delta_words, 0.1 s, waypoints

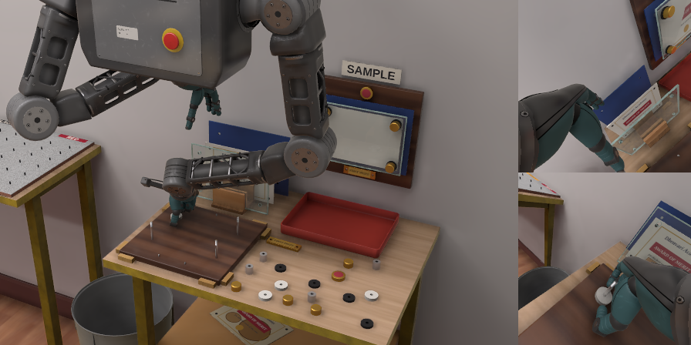R -203 1011 1614, -12 99 3, 17 -1 98, 25, tips 16 19 106, 17 73 107, 6 45 69, -10 40 62. L -137 766 1724, -1 100 0, -57 -1 -82, 96, tips 15 12 123, 21 -106 124, 4 -106 125, -13 -107 122. Base. Camera 1025, 1 47 88, 100 -1 0

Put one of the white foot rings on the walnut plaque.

R left 1 down 1 away 1 tipaway 0 open 1t500500501i500500500m500499504r500500503 L right 0 B500500501
